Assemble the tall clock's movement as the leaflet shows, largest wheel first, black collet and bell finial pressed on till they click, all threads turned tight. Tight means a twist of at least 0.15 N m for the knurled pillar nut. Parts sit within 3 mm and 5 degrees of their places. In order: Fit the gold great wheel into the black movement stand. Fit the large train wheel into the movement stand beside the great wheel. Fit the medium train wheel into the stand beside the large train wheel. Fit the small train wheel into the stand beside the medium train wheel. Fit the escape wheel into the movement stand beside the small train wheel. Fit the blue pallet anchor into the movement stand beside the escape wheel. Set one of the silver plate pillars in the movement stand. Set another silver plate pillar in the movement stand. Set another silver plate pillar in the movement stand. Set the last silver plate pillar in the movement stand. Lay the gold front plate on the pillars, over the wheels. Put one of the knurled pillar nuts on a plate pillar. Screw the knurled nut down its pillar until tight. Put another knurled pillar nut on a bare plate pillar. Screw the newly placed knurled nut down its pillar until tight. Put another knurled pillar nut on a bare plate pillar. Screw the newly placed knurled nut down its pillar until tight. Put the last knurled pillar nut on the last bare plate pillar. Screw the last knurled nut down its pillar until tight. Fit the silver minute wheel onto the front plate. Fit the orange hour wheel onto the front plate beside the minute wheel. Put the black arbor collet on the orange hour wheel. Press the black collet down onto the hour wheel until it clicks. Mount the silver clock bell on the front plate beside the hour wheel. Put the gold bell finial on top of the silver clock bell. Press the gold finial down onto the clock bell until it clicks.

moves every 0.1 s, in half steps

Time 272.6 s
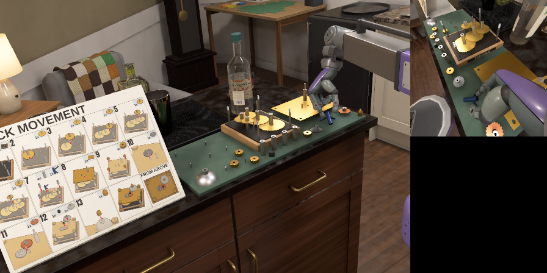C527 R579641546523577440415546527008t515529622i515567623m506536586r491531579l482532570e598590547

R503500496
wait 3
Rt500503500i501496499
Rt500504500i501494499
Rt500504500i500497499
Rt500504500i500502500
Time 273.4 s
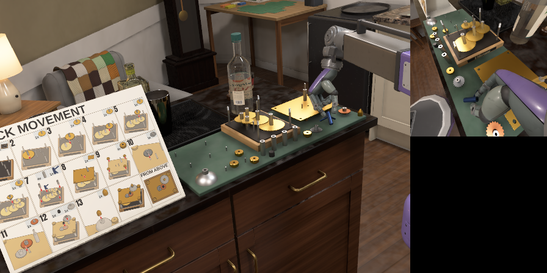C527 R579641546523577440415546527002t515533622i516562622m506536586r491531579l482532570e598590547

Rt500504500
Rt500504500i500503501
Rt500503500i499507501
Rt500504500
hold
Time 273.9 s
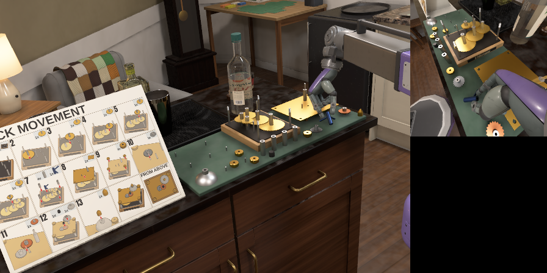C527 R579641546523577440415546527000t515538622i515570623m506536587r491531579l482532570e598590547

Rt500503500i500502500
Rt500503500
Rt500503500
Rt500504500
hold
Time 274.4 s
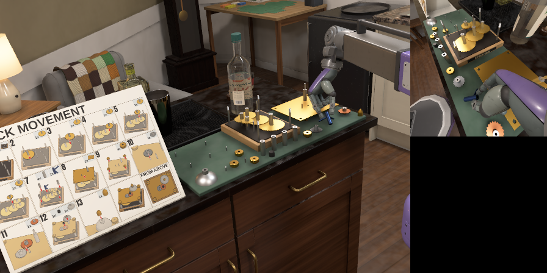C527 R579641546523577440415546527000t516540623i515572623m506537587r491531579l482532570e598590547

Rt500502498i500495499m500499499r500500498
Rt500504497i501493499m500498496r501499496l501500498
Rt500504498l501499497
Rt500505499i501496500m500498496r500499496l501499496
Rt499499501i499507501m500500502r500501501l499501503
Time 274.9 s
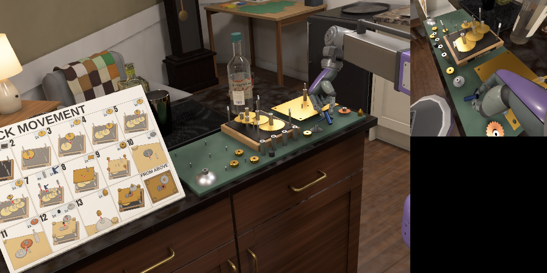C527 R579641546523577440415546527000t516542621i516566623m506536585r492530575l483531566e598590547

Rt499499499i499503500m500500501r500501502
Rt500503499i500498500m500499498r500500498l500500501
Rt500506498i500494499m500498496r500499496l501499496
Rt499498501i499501500m500500502r500500501l500500501
Ri500502500l500501503
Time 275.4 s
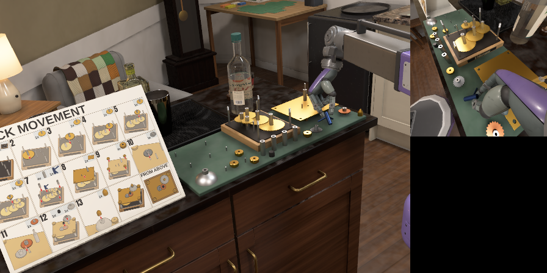C527 R579641546523577440415546527000t516541622i515567623m506536586r492531576l482532568e598590547

Rt500502499i501497500m500500501r500500501l500501502
Rt500506497i501494499m500498496r500499496l501500497
Rt499500500i499502500m500500501r499500500l500500501
Rt499497500i499503500
Rt500502499i500498500m501500500r500500501l501500501
